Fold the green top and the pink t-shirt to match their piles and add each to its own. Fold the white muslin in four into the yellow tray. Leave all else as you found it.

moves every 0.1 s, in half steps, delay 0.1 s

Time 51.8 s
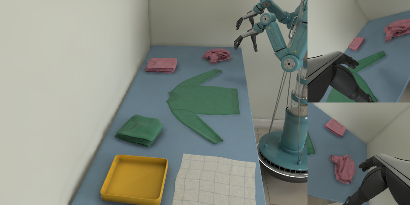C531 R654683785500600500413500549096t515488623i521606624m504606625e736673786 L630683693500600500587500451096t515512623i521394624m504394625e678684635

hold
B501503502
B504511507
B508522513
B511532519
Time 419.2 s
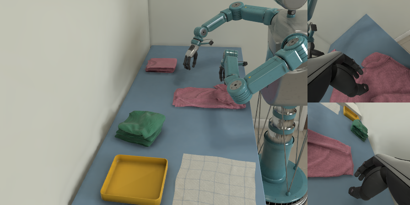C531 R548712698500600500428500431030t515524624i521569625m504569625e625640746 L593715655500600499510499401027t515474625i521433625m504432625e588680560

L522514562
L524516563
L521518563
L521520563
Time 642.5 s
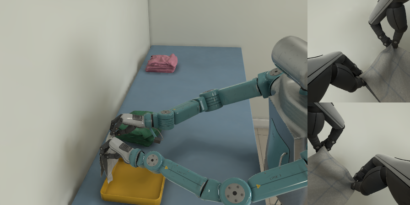C531 R448692504421561503439421491000t515536624i521549625m505546624e555688554 L442693472425561527553579468000t516462624i522449626m505462620e551687413

R496506502 L497504500
R493512502 L494508501
R492516504500500503500 L492514504500500503500
R492518504 L492516504
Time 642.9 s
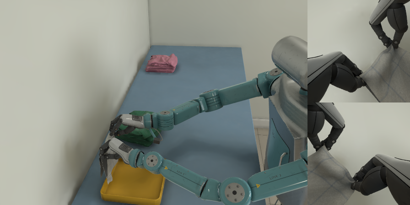C531 R447694504420560503440421491000t515536624i521549625m505546624e555689553 L441694472425560527552579469000t516462624i522449626m505462620e551688415

R493520505500500503500 L492520504502498504500
R495524503501500506500 L495522503
R497528503 L497532503500500503500
R500532503 L500530500
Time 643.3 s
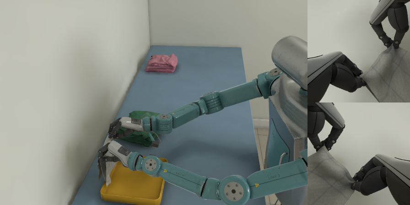C531 R446698505419558503442419490000t515536624i521549625m505546624e556692551 L440699473424559527551580470000t516462624i522449626m505462620e553690421

R503534500500500503500 L504534501500500503500
R506536499 L506532499
R514530498499500494500e507508508 L513528497498500496500
R524522496497500487500e505500519 L521518496498500490500
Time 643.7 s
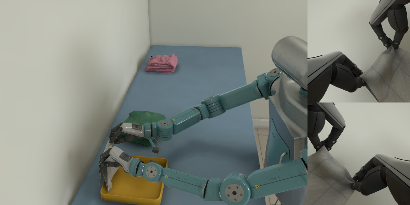C531 R446705505418558503442419490000t515536624i521549625m505546624e558695550 L440705473423558527550581470000t516461624i522449626m505462620e555694422

R532512495498500486500 L528512494497500485500
R535510495498500486500 L531510494497500485500
R535510492497500485500 L533510494497500485500
R533516494498500483500 L533516494497500485500e499492450
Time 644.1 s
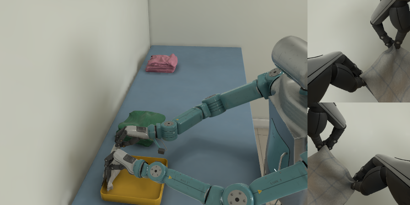C531 R453708504424565502435425492000t515536624i521549625m505546624e560696555 L446708472429565526558575468000t516462624i522449626m505462620e555695412

R531520494498500483500 L531518494497500485500
R529522495497500485500 L525522494497500485500
R527524496496500486500 L525524494497502485500
R525524494497500487500 L525524494498502486500
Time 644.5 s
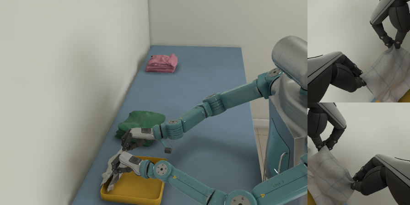C531 R460712502432574501426433493000t515536624i521549625m505546624e561697558 L453713471437573524566568466000t516462624i522449626m505462620e556694404

R525526494498500486500 L525526494498500486500
R527528496498498486500 L524528496497500485500
R525528497497500485500 L524526496497500485500
R524526496498500486500 L522524495497500487500
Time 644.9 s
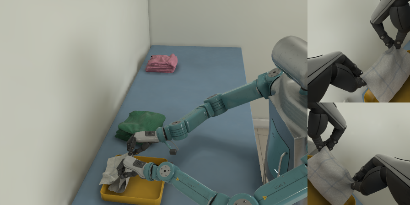C531 R466719501441581499419441495000t515536624i521549625m505546624e563698559 L459719470446581523573559465000t516461624i522449626m505462620e556694401

R525524494497500487500e504502508 L525526494497500487500i496526486
R527526496497500487500e505502509 L525526494497500487500
R527526496497500487500e505506507 L524526496499500489500
R525528494499500489500e507508503 L524526496499500489500
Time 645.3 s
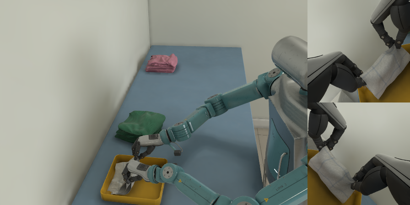C531 R471724500448585498415448496000t515536624i521549625m505546624e564699560 L464724469452585521577553464000t516461624i522449626m505462620e557694398

R524528496499500489500 L524526496497500487500
R524524496499500489500 L522522495497500487500
R524524496498500490500 L522522495499500489500
R524522496498500490500 L519522495499500492500
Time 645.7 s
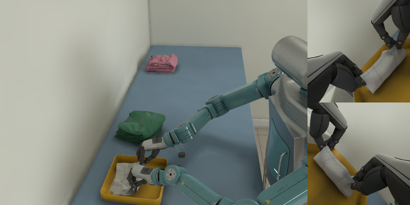C531 R477730499455589496411455496000t515536624i521549625m505546624e565701561 L470730468460589520582545464000t516461624i522449626m505462620e558695396

R521520496499500492500 L518520497498500493500
R518516497499500492500 L518518497498500493500
R518516497 L517514495498502493500
R515514497499500494500 L514512496499502494500
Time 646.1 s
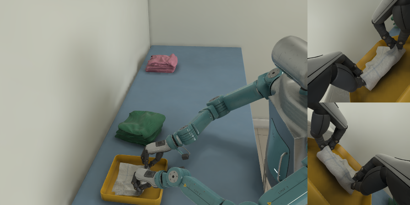C531 R482734498460592495408460497000t515536624i521549625m505546624e567703561 L474734467465592519584540463000t516461624i522449626m505462620e559696394

R513512497499500494500 L511510499499500494500
R510508498 L508510499
R507504498500500497500 L506504499
hold
